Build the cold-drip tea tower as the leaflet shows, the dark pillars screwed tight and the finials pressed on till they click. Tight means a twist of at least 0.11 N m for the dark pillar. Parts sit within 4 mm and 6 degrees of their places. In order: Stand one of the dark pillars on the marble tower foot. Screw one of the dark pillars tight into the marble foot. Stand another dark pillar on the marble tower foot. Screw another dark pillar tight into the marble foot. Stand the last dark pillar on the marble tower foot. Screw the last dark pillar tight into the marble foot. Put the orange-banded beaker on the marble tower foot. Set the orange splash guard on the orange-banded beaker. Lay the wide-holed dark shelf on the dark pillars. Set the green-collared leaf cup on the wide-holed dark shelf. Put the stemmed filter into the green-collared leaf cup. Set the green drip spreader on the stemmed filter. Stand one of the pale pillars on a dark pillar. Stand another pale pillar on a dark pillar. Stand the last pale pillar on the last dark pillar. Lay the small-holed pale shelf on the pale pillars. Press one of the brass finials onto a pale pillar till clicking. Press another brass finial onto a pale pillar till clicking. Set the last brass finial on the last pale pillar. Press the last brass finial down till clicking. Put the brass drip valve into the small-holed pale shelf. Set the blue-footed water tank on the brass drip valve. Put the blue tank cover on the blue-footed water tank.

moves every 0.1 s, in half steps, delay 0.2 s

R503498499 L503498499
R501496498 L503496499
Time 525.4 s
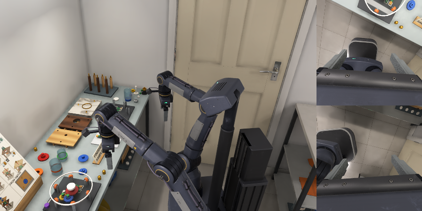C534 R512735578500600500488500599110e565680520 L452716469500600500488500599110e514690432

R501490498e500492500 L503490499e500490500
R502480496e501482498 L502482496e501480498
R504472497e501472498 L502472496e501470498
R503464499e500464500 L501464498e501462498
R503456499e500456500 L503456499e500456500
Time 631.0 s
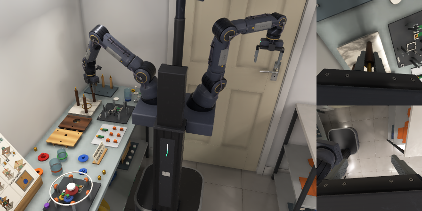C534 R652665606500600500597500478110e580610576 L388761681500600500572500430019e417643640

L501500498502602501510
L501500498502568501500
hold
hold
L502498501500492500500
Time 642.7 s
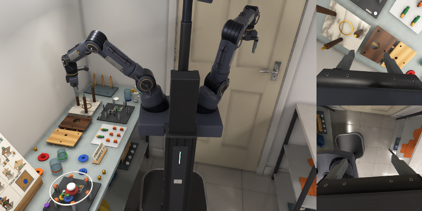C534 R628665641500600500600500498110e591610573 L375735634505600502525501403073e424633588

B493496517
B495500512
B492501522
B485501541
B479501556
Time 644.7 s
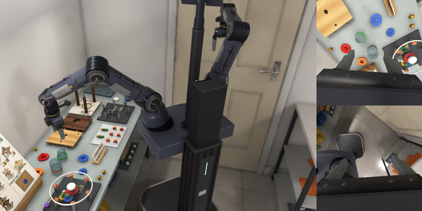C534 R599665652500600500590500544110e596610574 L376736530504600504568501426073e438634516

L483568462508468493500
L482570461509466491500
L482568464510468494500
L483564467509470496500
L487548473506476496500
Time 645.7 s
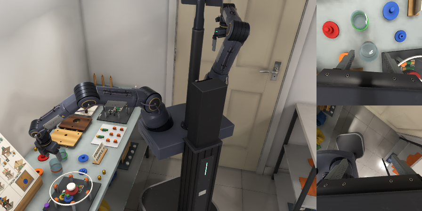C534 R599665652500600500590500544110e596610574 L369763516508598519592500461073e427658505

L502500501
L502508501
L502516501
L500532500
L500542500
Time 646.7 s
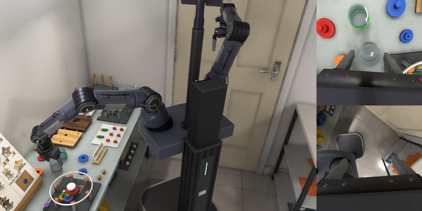C534 R599665652500600500590500544110e596610574 L369772516508598519592500461073e424664504

L502496501500500500480
hold
hold
hold
hold
hold
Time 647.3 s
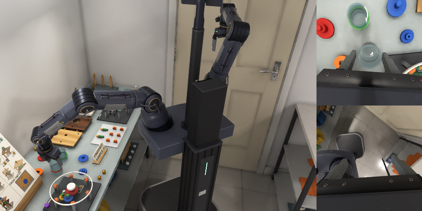C534 R599665652500600500590500544110e596610574 L369773517508598519592500461058e424665504

L503498499500500500494
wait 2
L502498501
L502496501
L502480501
L501458503
L502426510500498500500
L502404521500496500500
L503404547500492500500
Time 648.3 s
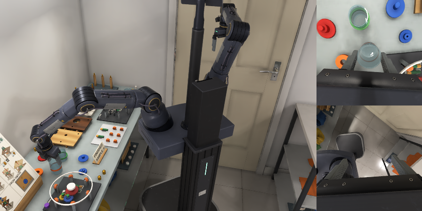C534 R599665651500600500590500544110e596610574 L369769517508598519592500461057e425662505

L506418573500486500500e521438529
L508444594500482500500
L508458607500480500500
L507466614500480500500
L508470612500480500500
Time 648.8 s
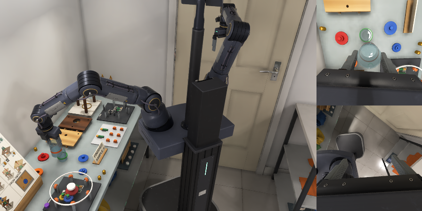C534 R599665652500600500590500544110e596610574 L370748531506598520595500470057e430646511

L510470613500480500500
L510470608500480500500
L508468612502480501500
L508470612502478501500
L509470610500478500500
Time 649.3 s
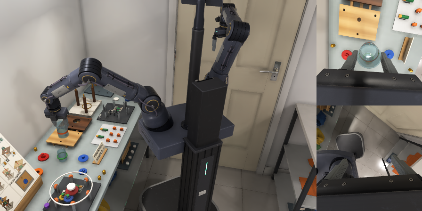C534 R599665652500600500590500544110e596610574 L371741560503598520599500488057e430638524

L509470610500480500500
L507470609502480501500
L508470607502480501500
L509468610500480500500e490506551
L509470610500480500500
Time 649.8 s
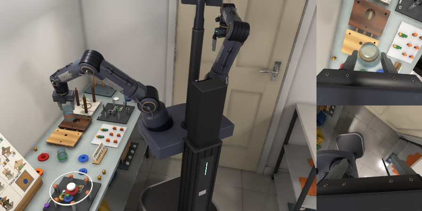C534 R599665652500600500590500544110e596610574 L373734589498598520600500507057e428635538

L509470610502478501500
L509470610502478501500
L508470607500480500500
L510474608500480500500
L510480608500478500500
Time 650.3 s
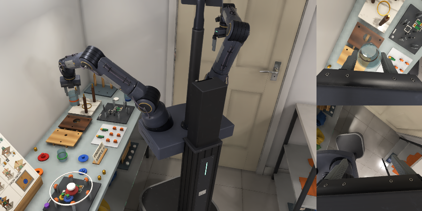C534 R599665652500600500590500544110e596611574 L375726618494598520597500526057e426637553

L509488610502478501500
L509496615502478501500
L507506609502480501500
L508530594500482500500
L506556568500486500500
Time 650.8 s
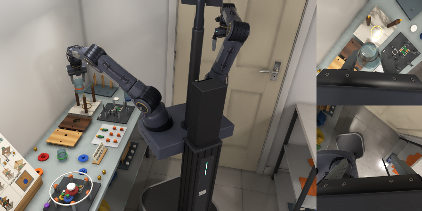C534 R599665652500600500590500544110e596611574 L376722648491598519590500544057e425645575

L505584547502492501500
L502598526502496501500
L503606511502498501500e484558523
L501604503e484558519
L500584500e489548512
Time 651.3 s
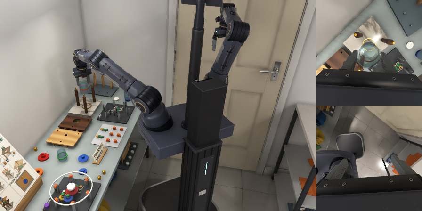C534 R599665652500600500590500544110e596611574 L378739665489598518584500554057e425660591

L501554498e493534510
L501524498e495520506
hold
hold
hold
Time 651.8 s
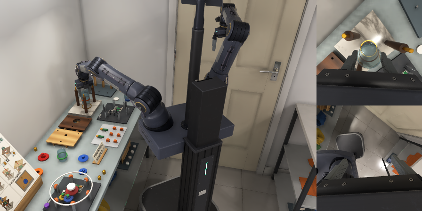C534 R599665652500600500590500544110e596610574 L377758666489598518584500554057e422670594

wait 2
L504496497
hold
L502496496
L501498498498498499500
L501498498
L503498499500500500500
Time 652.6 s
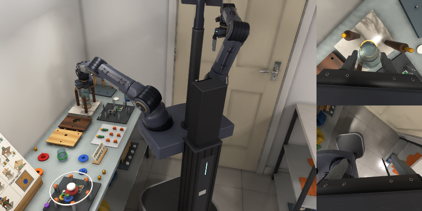C534 R599665652500600500590500544110e596610574 L378758666489598518584500554057e422670594

L502504496
L502514496
L503524499
L502526501
L501522498
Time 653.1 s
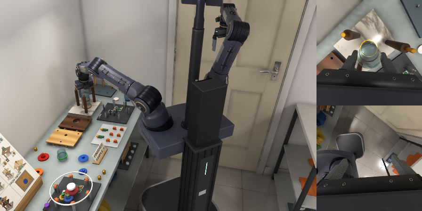C534 R599665652500600500590500544110e596610574 L378759665489598517584500554057e422671594

L502516496
L501510498
L503506499
hold
hold
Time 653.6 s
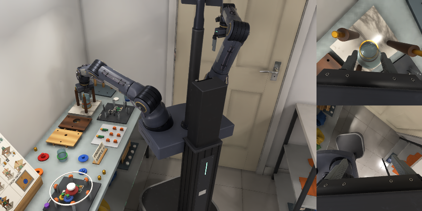C534 R599665652500600500590500544110e596610574 L378766666489598517584500554057e422675595

L501500498500500500511
hold
hold
hold
L503492499
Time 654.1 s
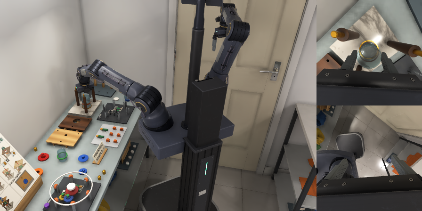C534 R599665652500600500590500544110e596610574 L378766666489598518584500554067e422675595

L503480499
L503454499
L501422498
L498404490500496500500
L495402475500490500500
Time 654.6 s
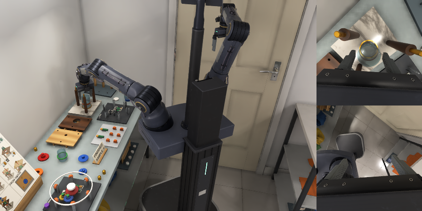C534 R599665652500600500590500544110e596610574 L378762666489598518584500554068e422672595

L490418450498480499504
L485444425498470499500
L479468409500464500500
L475482400500460500500e500450439
L476492398500458500500e500460444
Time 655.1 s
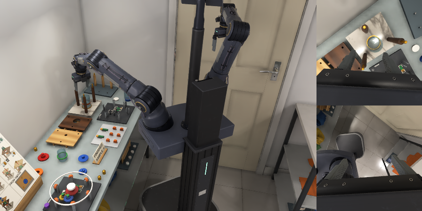C534 R599665652500600500590500544110e596610574 L376741656487598515576500565068e424655586

L478500399500460500500
L479508397500460500500
L480516400500460500500
L480524400498460499500
L479528401498460499500
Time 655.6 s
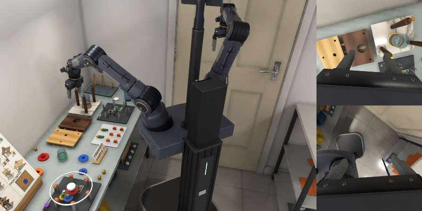C534 R599665652500600500590500544110e596610574 L369740630482598510547500588072e424644572

L480530400499460502500
L480530400499460502500
L480528400500460500500
L479528401500460500500
L481528401500460500500
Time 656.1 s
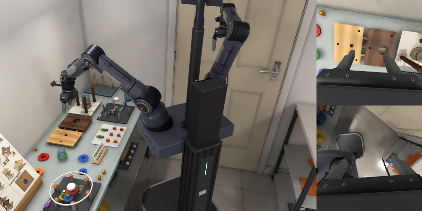C534 R599665652500600500590500544110e596610574 L363747604479598502512501599072e424642565

L481528401500460500500
L480528398500460500500
L480528400500460500500e484518469
L480528398499460502500e482522469
L481528401499460502500
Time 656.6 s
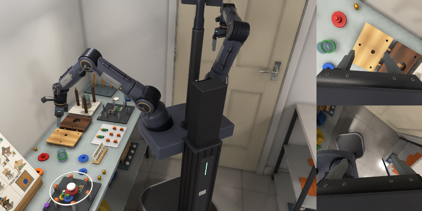C534 R599665652500600500590500544110e596610574 L358755578480598495476500597072e421644559

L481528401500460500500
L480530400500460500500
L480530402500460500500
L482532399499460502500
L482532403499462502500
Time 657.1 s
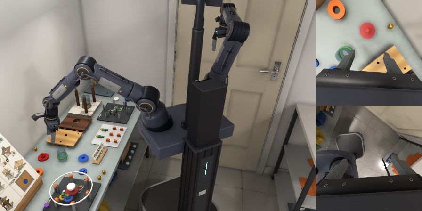C534 R599665652500600500590500544110e596610574 L352763552483598488443500582072e417651551

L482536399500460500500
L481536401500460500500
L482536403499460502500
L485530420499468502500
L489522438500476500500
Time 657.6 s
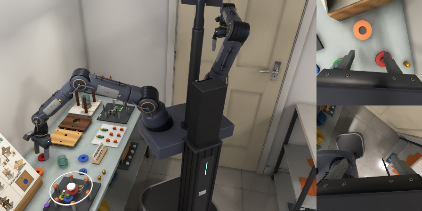C534 R599665652500600500590500544110e596610574 L347773526489598482417501556072e411663542

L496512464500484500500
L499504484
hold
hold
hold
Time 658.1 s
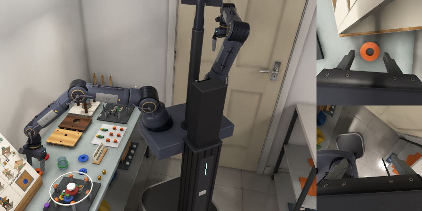C534 R599665652500600500590500544110e596610574 L344778512493598480408501538072e409673537

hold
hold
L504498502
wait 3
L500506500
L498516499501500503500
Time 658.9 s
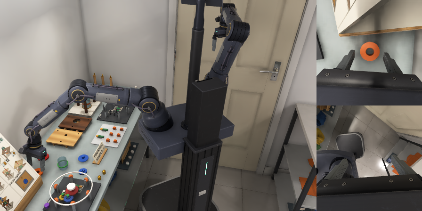C534 R599665652500600500590500544110e596610574 L344779512493598480408501538072e409673537

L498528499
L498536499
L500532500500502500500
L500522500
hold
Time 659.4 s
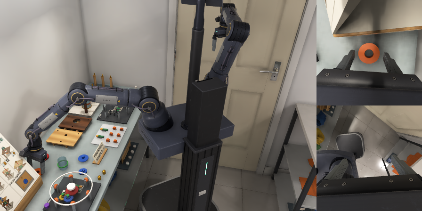C534 R599665652500600500590500544110e596610574 L343784512492598481408500538072e408678537

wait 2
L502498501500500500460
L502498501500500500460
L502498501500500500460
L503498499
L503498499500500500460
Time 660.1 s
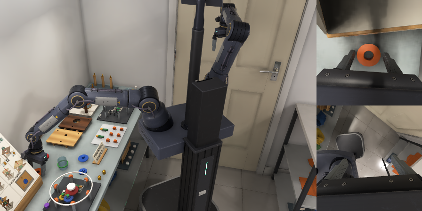C534 R599665652500600500590500544110e596610574 L343787512492598481408500539072e408681537

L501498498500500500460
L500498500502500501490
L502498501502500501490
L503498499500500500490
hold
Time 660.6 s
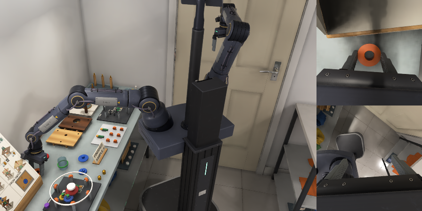C534 R599665652500600500590500544110e596610574 L343787512492598481408500539056e408681537

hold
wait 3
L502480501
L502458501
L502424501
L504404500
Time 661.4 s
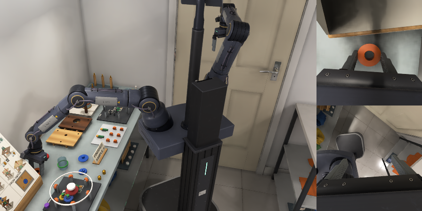C534 R599665652500600500590500544110e596610574 L343785512492598481408500539056e408680537

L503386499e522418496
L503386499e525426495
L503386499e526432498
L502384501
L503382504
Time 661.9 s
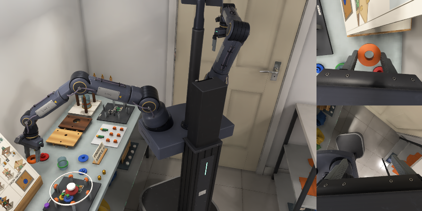C534 R599665652500600500590500544110e596610574 L343759512491598481408500539056e412662537

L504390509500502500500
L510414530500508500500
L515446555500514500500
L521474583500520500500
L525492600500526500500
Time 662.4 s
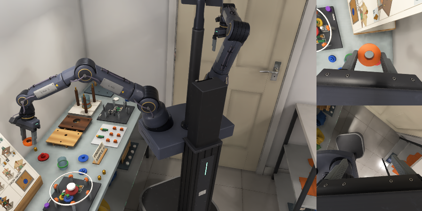C534 R599665652500600500590500544110e596610574 L344734517491598481410499543056e420646538

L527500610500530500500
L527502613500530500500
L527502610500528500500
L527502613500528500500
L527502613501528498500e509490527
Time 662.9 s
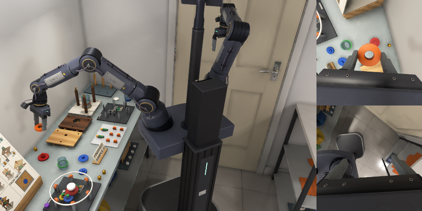C534 R599665652500600500590500544110e596610574 L350732543486598484422500563056e426637547

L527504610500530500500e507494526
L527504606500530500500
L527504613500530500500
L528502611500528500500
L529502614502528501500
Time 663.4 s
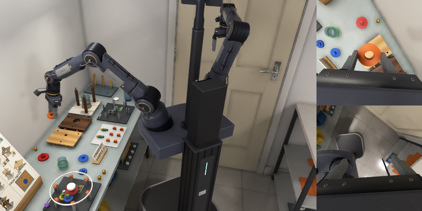C534 R599665652500600500590500544110e596610574 L357734572483598488442500581056e428634555

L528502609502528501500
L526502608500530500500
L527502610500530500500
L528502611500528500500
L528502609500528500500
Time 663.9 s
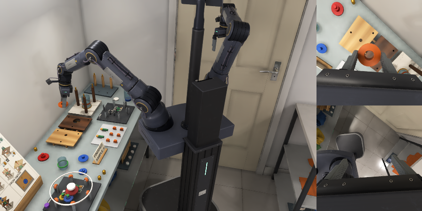C534 R599665652500600500590500544110e596610574 L363735602480598493465500594056e429636565

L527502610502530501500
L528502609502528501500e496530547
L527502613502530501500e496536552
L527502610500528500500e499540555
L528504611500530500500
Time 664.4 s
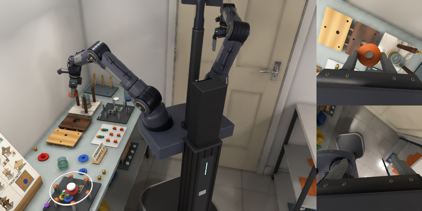C534 R599665652500600500590500544110e596610574 L370736631479598498490500600056e429642578

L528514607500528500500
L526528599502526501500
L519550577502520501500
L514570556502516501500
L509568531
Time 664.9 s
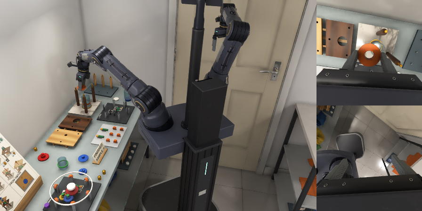C534 R599665652500600500590500544110e596610574 L377741659479598503515500599056e429654594

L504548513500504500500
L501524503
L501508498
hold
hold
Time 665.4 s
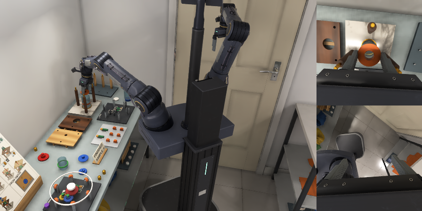C534 R599665652500600500590500544110e596610574 L378754665480598504521500598056e429666601

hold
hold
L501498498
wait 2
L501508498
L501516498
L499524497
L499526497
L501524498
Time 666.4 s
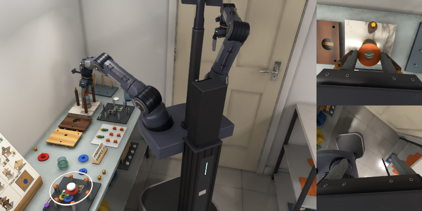C534 R599665652500600500590500544110e596610574 L378756665480598504521500598056e429667602

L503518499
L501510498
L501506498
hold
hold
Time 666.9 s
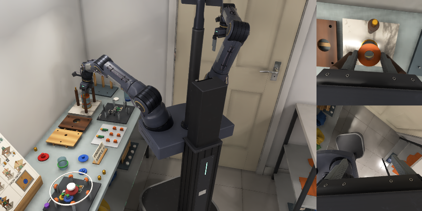C534 R599665652500600500590500544110e596610574 L378761665480598504521500598056e429671603

L501500498
hold
L501500498500500500513
hold
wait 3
L501498498
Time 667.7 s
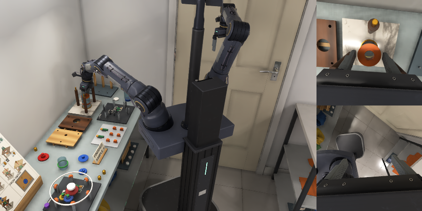C534 R599665652500600500590500544110e596610574 L378762665480598504521500598067e428671603

L501496498
L501486498
L501472498
L503442499
L504414497500498500500
L504406488500490500500
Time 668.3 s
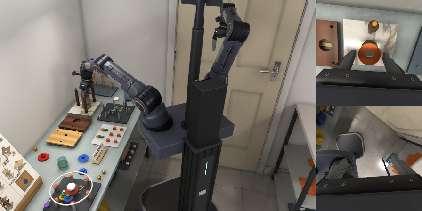C534 R599665652500600500590500544110e596610574 L378758665480598504521500598069e429670602

L504416475499478497508
L506446454501458494500
L508470437500440491500e498462470
L509488426500430491500e495468466
L511496427503428490500
